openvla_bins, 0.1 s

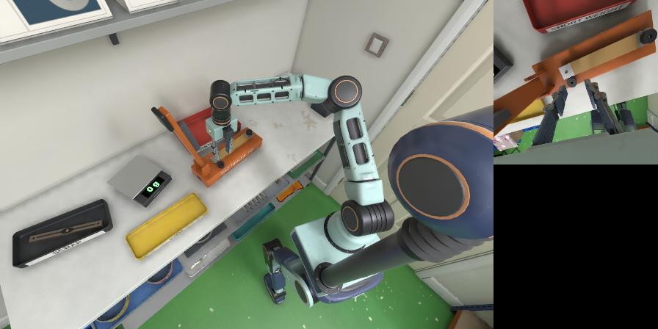R -98 -52 904, -7 55 83, 79 -47 38, 44. Base. Camera 873, 6 -56 -82

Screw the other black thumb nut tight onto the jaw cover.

126 130 127 129 124 121 81 128 128 128
